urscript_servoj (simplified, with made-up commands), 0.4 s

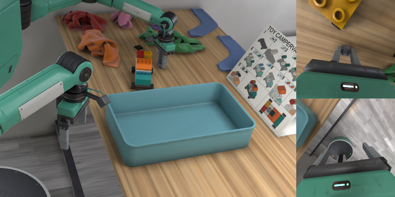R joints 104 48 -88 115 -76 97 -113, 505 -204 226, 0 0 -100, 0 -100 0, 110. L joints 83 73 -94 77 -89 80 48, 573 618 20, 0 -1 -100, -69 72 -1, 30. Torso joints 574. Base. Camera 891 -1080 1025, -17 80 -57, 96 27 10
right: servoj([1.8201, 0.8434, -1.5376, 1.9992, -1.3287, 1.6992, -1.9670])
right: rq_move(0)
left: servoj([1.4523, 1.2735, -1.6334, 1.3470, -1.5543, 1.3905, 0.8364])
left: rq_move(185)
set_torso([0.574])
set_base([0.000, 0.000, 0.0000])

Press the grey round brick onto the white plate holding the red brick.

left: servoj([1.4603, 1.2763, -1.6281, 1.3489, -1.5545, 1.4039, 0.8324])
left: rq_move(255)
set_base([0.000, 0.000, 0.0002])
